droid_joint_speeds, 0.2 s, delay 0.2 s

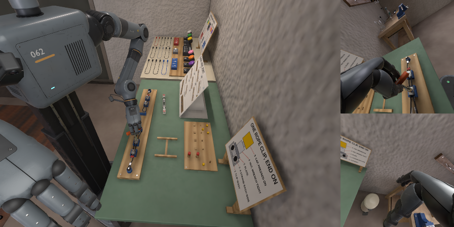R joints 26 51 8 138 55 -115 40, 477 -283 532, 0 0 -100, 100 0 0, 96, tips 17 -13 122, 29 106 123, 6 107 125, -18 107 121. L joints -7 74 -73 135 -26 -36 61, 240 128 132, 1 1 -100, -74 68 0, 9, tips 17 -34 123, 25 -62 124, 6 -56 124, -13 -42 56. Torso joints 863. Base. Camera 671 -299 794, -34 65 -68, 88 47 2

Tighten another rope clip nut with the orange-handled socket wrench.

[0.01, 0.00, -0.01, -0.01, 0.00, 0.00, 0.00, 0.00, 0.000, 0.000, 0.000, 0.000, 0.000, 0.000, 0.000, 0.000, 0.000, 0.000, 0.000, 0.000, 0.00, 0.00, 0.00, 0.00, 0.01, 0.00, 0.00, 0.88, 0.000, 0.021, 0.005, 0.000, -0.016, 0.005, 0.000, -0.011, 0.005, 0.000, 0.000, 0.000, 0.000, 0.000, 0.000, 0.00]
